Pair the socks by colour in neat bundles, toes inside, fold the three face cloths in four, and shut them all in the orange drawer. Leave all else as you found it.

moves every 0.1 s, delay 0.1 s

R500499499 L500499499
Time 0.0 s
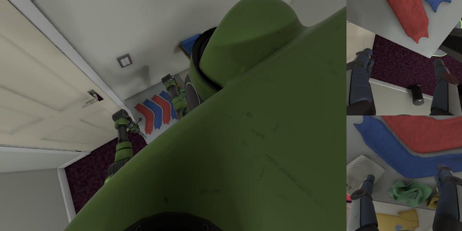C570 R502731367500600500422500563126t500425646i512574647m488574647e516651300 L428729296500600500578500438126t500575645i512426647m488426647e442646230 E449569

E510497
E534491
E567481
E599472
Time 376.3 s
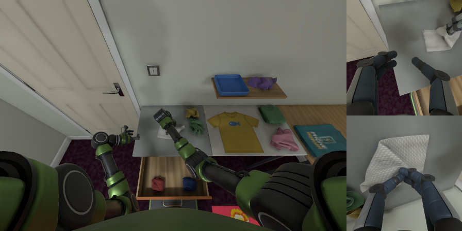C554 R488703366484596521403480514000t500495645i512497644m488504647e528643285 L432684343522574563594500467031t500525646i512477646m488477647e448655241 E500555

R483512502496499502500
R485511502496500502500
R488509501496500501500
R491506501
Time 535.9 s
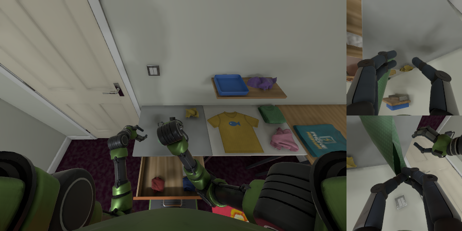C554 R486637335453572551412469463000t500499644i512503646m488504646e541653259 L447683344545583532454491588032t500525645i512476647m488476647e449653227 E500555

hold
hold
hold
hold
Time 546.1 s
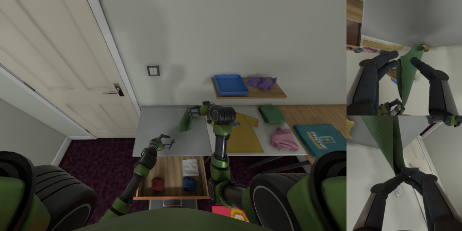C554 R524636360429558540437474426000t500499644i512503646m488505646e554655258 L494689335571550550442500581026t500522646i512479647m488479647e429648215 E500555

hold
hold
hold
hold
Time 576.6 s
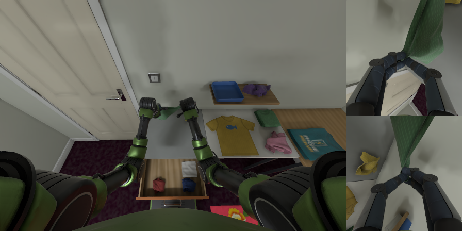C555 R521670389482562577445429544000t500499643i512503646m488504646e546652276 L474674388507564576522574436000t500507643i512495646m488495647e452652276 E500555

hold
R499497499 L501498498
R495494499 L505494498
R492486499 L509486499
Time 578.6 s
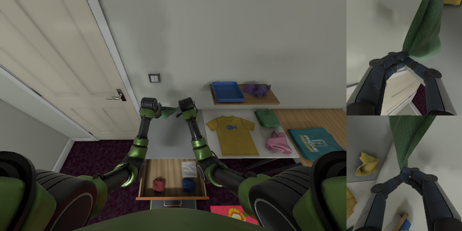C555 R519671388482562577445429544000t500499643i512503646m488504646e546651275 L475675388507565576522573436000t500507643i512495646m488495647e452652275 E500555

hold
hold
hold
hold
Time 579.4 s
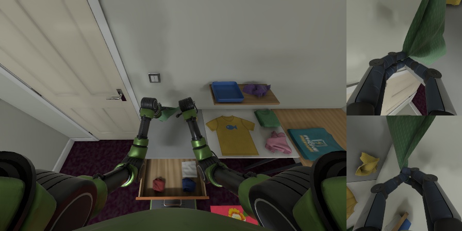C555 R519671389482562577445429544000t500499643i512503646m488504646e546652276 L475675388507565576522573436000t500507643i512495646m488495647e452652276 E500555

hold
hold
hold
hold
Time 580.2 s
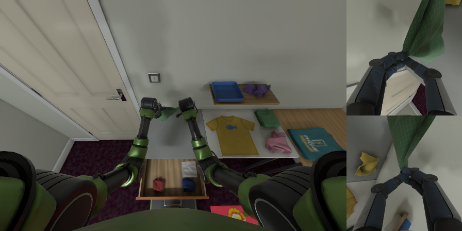C555 R519671389482562577445429544000t500499643i512503646m488504646e546651276 L475675388507565576522573436000t500507643i512495646m488495647e452652276 E500555

hold
hold
hold
hold
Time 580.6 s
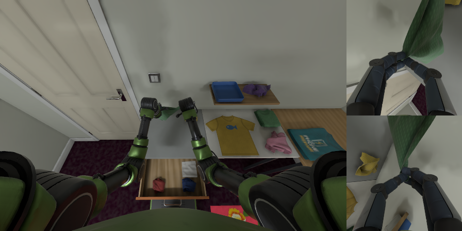C555 R519671389482562577445429544000t500499643i512503646m488504646e546651276 L475675388507565576522573436000t500507643i512495646m488495647e452652276 E500555

hold
hold
hold
hold
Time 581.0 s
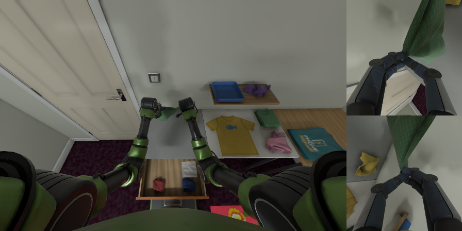C555 R519671389482562577445429544000t500499643i512503646m488504646e546651276 L475675388507565576522573436000t500507643i512495646m488495647e452652276 E500555

hold
hold
hold
hold
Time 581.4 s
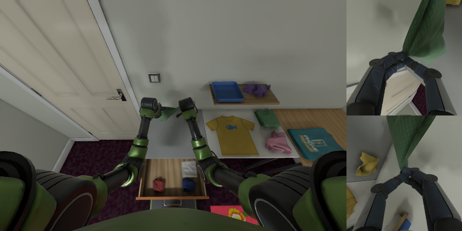C555 R519671389482562577445429544000t500499643i512503646m488504646e546651276 L475675388507565576522573436000t500507643i512495646m488495647e452652276 E500555

hold
hold
hold
Lt500478488i500519490m500520489
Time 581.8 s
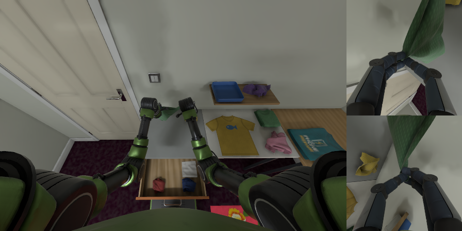C555 R519671389482562577445429544000t500499643i512503646m488504646e546651276 L475675388507565576522573436000t500507643i512495646m488495647e452652276 E500555

Lt500483492i500514493m500516492
Lt500487494i500511495m500513494
Lt500490496i500509496m500511495
Lt500492497i500507497m500509496
Lt500493497i500506497m500508496
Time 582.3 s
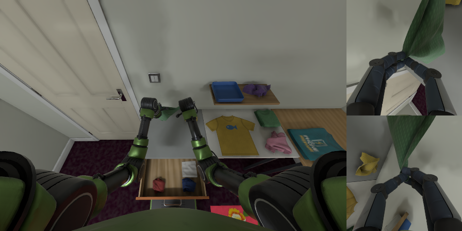C555 R519671389482562577445429544000t500499643i512503646m488504646e546651276 L475675388507565576522573436000t500507644i512494646m488495647e452652276 E500555

Lt500494498m500508497
Lt500495498i500505498m500507497
Lt500495499
Lm500506497
Lt500496499i500505498
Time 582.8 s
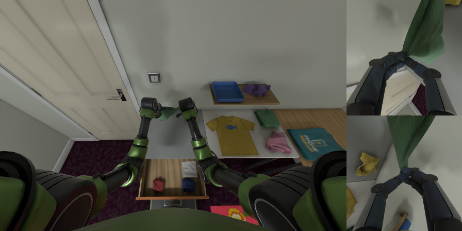C555 R519671389482562577445429544000t500499643i512503646m488504646e546651276 L475675388507565576522573436000t500507644i512494647m488495647e452652276 E500555

hold
Li500505498
hold
L499499499
L497499499
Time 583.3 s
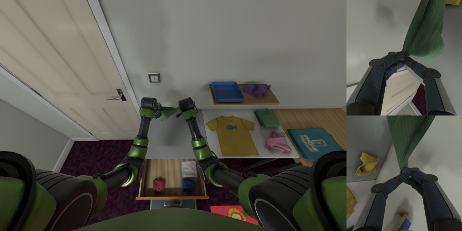C555 R519671389482562577445429544000t500499643i512503646m488504646e546651276 L475675388507565576522573436000t500507645i512494647m488494647e452652276 E500555

L496499499i500504498
L496499498
L496499498
L496499499
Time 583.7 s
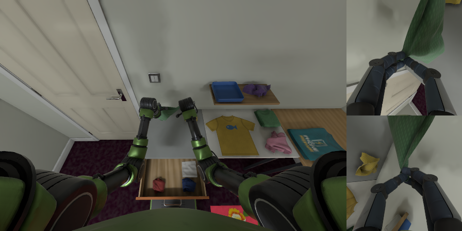C555 R519671389482562577445429544000t500499643i512503646m488504646e546651276 L474674388507564576522573436000t500507645i512494647m488494647e452652276 E500555

L496499499
L496499499
L496499499
L496500499
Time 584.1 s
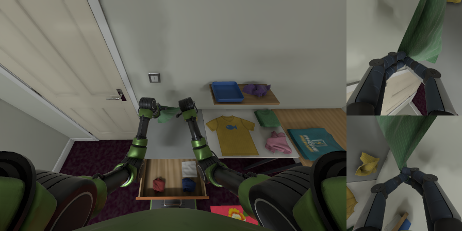C555 R519671389482562577445429544000t500499643i512503646m488504646e546651276 L473674388507565576522573436000t500507645i512495646m488495647e452652276 E500555

L495500499
hold
L495499499
L495499499
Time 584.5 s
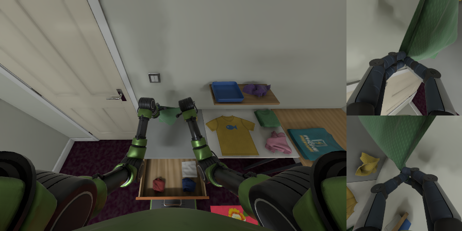C555 R519671389482562577445429544000t500499643i512503646m488504646e546651276 L472675388507565576522573436000t500507645i512495646m488495647e451652276 E500555

L495499499
L496499499
hold
L499499498
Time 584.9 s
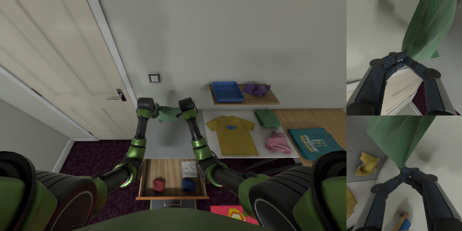C555 R519671389482562577445429544000t500499643i512503646m488504646e546651276 L470674388507565576522573436000t500507645i512496645m488495647e451652275 E500555

hold
hold
hold
hold
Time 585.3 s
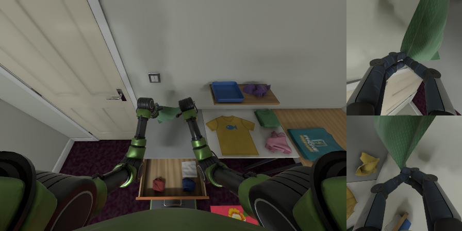C555 R519671389482562577445429544000t500499643i512503646m488504646e546651276 L470674388507565576522573436000t500507645i512496645m488495647e451652275 E500555

hold
hold
hold
hold
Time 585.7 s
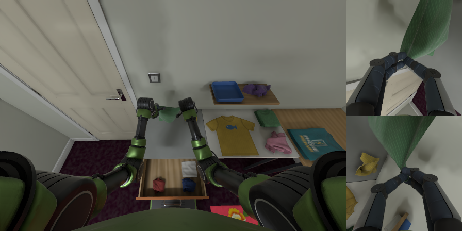C555 R519671389482562577445429544000t500499643i512503646m488504646e546651276 L470674388507565576522573436000t500507645i512496645m488495647e451652275 E500555

hold
hold
hold
hold
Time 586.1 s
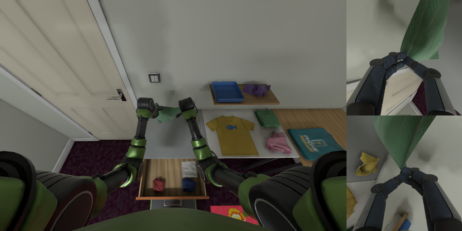C555 R519671389482562577445429544000t500499643i512503646m488504646e546651276 L470674388507565576522573436000t500507645i512496645m488495647e451652275 E500555

hold
hold
hold
hold
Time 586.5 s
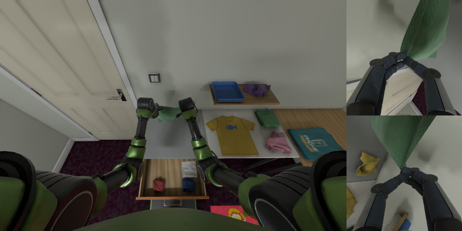C555 R519671389482562577445429544000t500499643i512503646m488504646e546651276 L470674388507565576522573436000t500507645i512496645m488495647e451652275 E500555

hold
hold
hold
hold
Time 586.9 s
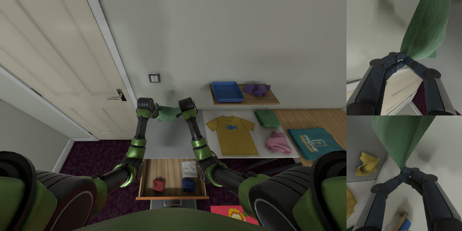C555 R519671389482562577445429544000t500499643i512503646m488504646e546651276 L470674388507565576522573436000t500507645i512496645m488495647e451652275 E500555

hold
hold
hold
hold
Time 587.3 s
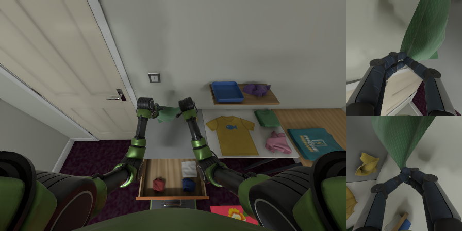C555 R519671389482562577445429544000t500499643i512503646m488504646e546651276 L470674388507565576522573436000t500507645i512496645m488495647e451652275 E500555

hold
hold
hold
hold
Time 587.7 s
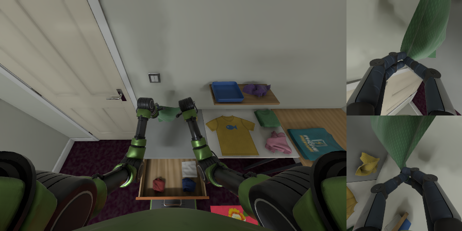C555 R519671389482562577445429544000t500499643i512503646m488504646e546651276 L470674388507565576522573436000t500507645i512496645m488495647e451652275 E500555

hold
hold
hold
hold
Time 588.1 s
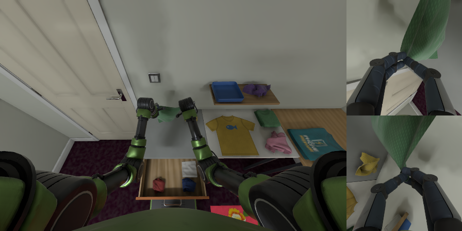C555 R519671389482562577445429544000t500499643i512503646m488504646e546651276 L470674388507565576522573436000t500507645i512496645m488495647e451652275 E500555

hold
hold
hold
hold
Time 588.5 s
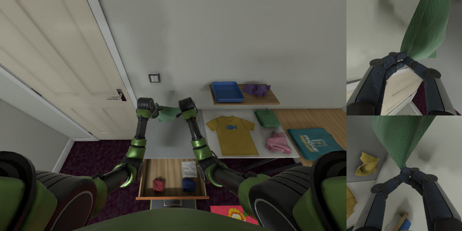C555 R519671389482562577445429544000t500499643i512503646m488504646e546651276 L470674388507565576522573436000t500507645i512496645m488495647e451652275 E500555

Lt500489495i500507497m500511495
Lt500480488i500515492m500519490
Lt500473482i500520489m500525486
hold
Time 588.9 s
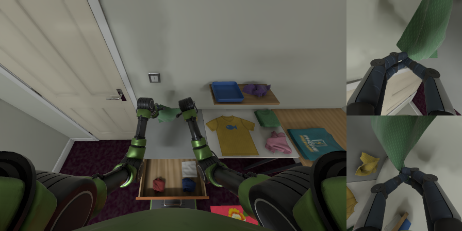C555 R519671389482562577445429544000t500499643i512503646m488504646e546651276 L470674388507565576522573436000t500502642i512499644m488500645e451652275 E500555

Lt500478486
Lt500480487m500518489
hold
hold
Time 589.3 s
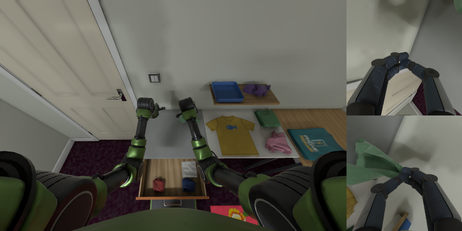C555 R519671389482562577445429544000t500499643i512503646m488504646e546651276 L470674388507565576522573436000t500500641i512500644m488501644e451652275 E500555

hold
Lt500482489i500515491m500516490
Lt500488493i500510495m500511494
Lt500494497i500505498m500506497
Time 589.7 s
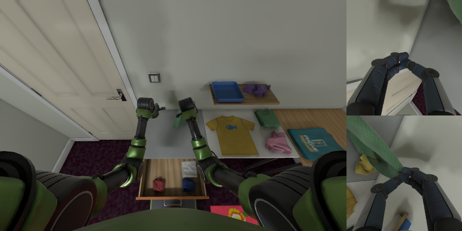C555 R519671389482562577445429544000t500499643i512503646m488504646e546651276 L470674388507565576522573436000t500501641i512500644m488501644e451652275 E500555

L501499499t500500499i500500499m500501499
Lt500505502i500495502m500496501
Lt500506502m500496501
Li500496502
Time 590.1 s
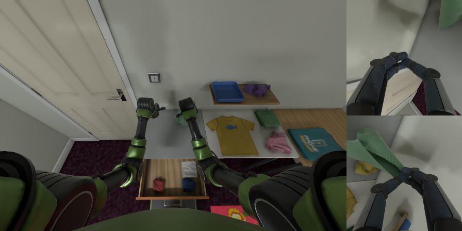C555 R519671389482562577445429544000t500499643i512503646m488504646e546651276 L470674388507565576522573436000t500504642i512497645m488498645e451652275 E500555

hold
hold
hold
Lt500495498i500505498m500504499
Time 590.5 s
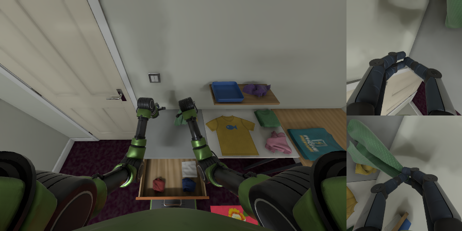C555 R519671389482562577445429544000t500499643i512503646m488504646e546651276 L470674388507565576522573436000t500507643i512495646m488496646e451652275 E500555

Lt500484491i500514493m500513494
Lt500475483i500521488m500520488
Lt500481488i500516491m500516491
Lt500490494i500510495m500510495
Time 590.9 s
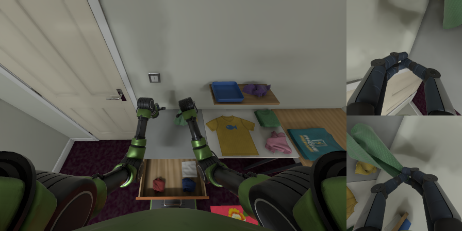C555 R519671389482562577445429544000t500499643i512503646m488504646e546651276 L470674388507565576522573436000t500500640i512500644m488500644e451652275 E500555

Lt500497498i500503498m500504498
Lt500503502i500499501m500499501
Lt500507503i500495502m500495502
Lt500507503
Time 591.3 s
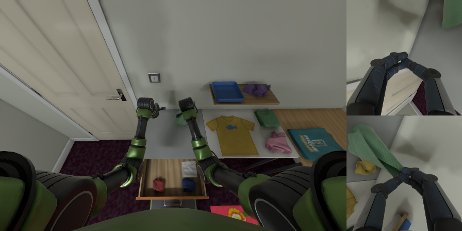C555 R519671389482562577445429544000t500499643i512503646m488504646e546651276 L470674388507565576522573436000t500503641i512498645m488499645e451652275 E500555

Li500496501
hold
Lt500498499i500502499m500502499
Lt500485492i500512494m500512494
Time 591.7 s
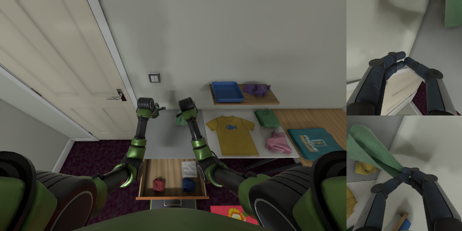C555 R519671389482562577445429544000t500499643i512503646m488504646e546651276 L470674388507565576522573436000t500509643i512494646m488496646e451652275 E500555

Lt500503502i500500501m500498501
Lt500505503m500497502
hold
Lt500502502i500499501
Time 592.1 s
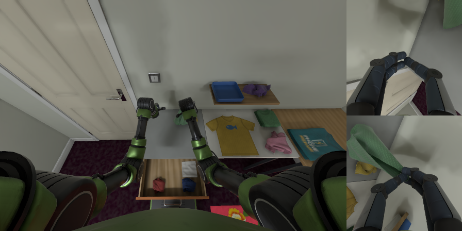C555 R519671389482562577445429544000t500499643i512503646m488504646e546651276 L470674388507565576522573436000t500510644i512495646m488495647e451652275 E500555

Lt500499501
hold
Lt500497500i500501500m500501500
Lm500502499
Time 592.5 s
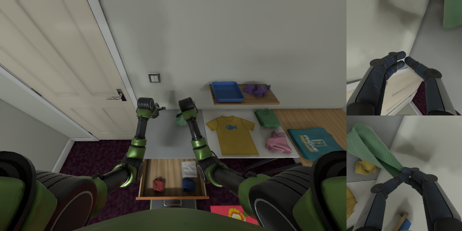C555 R519671389482562577445429544000t500499643i512503646m488504646e546651276 L470674388507565576522573436000t500509645i512495647m488495647e451652275 E500555

Lt500488494i500511495m500511494
Lt500479487i500519490m500519489
Lt500475483i500522487m500522487
Lt500482490i500515492m500515492
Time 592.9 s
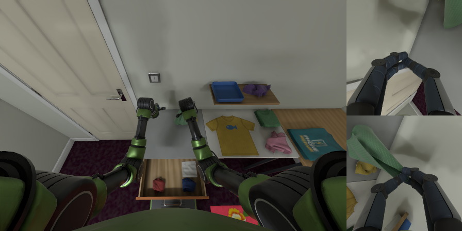C555 R519671389482562577445429544000t500499643i512503646m488504646e546651276 L470674388507565576522573436000t500503642i512500645m488500644e451652275 E500555

Lt500491495i500509495m500509496
Lt500498499i500503499m500503499
Lt500504502i500498501m500498501
Lt500505502i500497501m500497501
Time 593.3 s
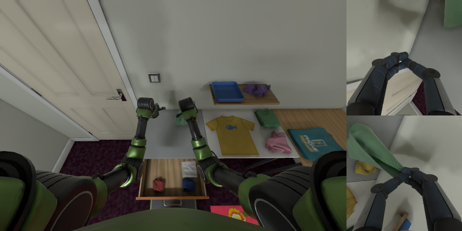C555 R519671389482562577445429544000t500499643i512503646m488504646e546651276 L470674388507565576522573436000t500504642i512499645m488499645e451652275 E500555

hold
hold
hold
hold
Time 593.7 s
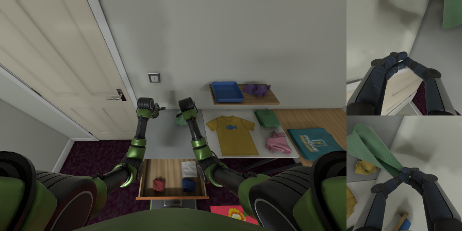C555 R519671389482562577445429544000t500499643i512503646m488504646e546651276 L470674388507565576522573436000t500506643i512498646m488498646e451652275 E500555

hold
hold
hold
hold
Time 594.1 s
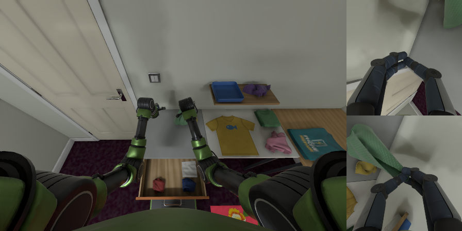C555 R519671389482562577445429544000t500499643i512503646m488504646e546651276 L470674388507565576522573436000t500507643i512497646m488497646e451652275 E500555

hold
hold
hold
Lt500500501i500501500
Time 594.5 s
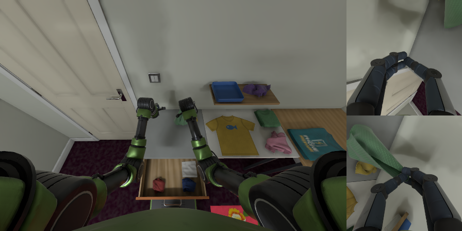C555 R519671389482562577445429544000t500499643i512503646m488504646e546651276 L470674388507565576522573436000t500507644i512497646m488497646e451652275 E500555

Lt500499500m500501500
hold
hold
hold
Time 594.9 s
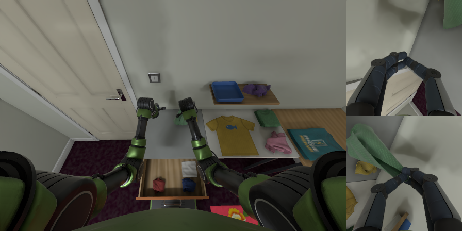C555 R519671389482562577445429544000t500499643i512503646m488504646e546651276 L470674388507565576522573436000t500507644i512497646m488497646e451652275 E500555

hold
Lt500499500
hold
L500500498500501501500t500500501
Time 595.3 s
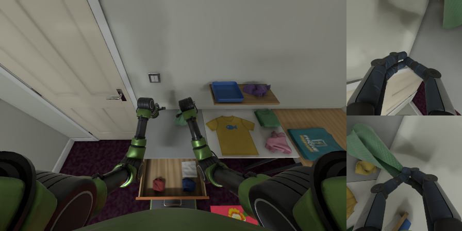C555 R519671389482562577445429544000t500499643i512503646m488504646e546651276 L470674388507565576522573436000t500507644i512497646m488497646e451652275 E500555

L500502497500503502500t500505501i500494500m500494500
L501504494500507505500t500511501i500487500m500487500
L501506492500511508500t500513501i500484500m500484500
L501508490500515511500
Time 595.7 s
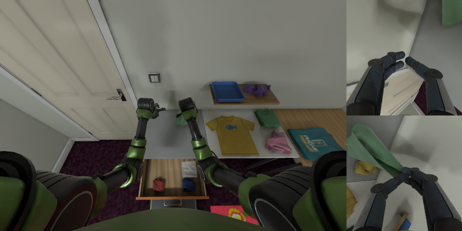C555 R519671389482562577445429544000t500499643i512503646m488504646e546651276 L470675387508565576517574435005t500513645i512490646m488490646e451652275 E500555

L501509489500517513500
L502510488500518513500
L502510488501519514500
L501510488501519514500
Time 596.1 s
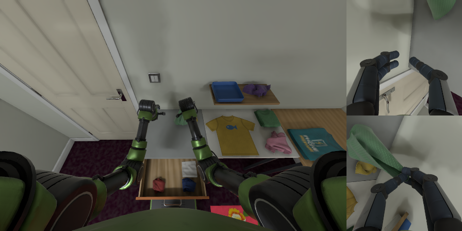C555 R519671389482562577445429544000t500499643i512503646m488504646e546651276 L471679383514566573491575434022t500520646i512481646m488481646e451653272 E500555

L501510488501519514500
L502510488500519514500
L502511487500519514500
L502511487500519514500
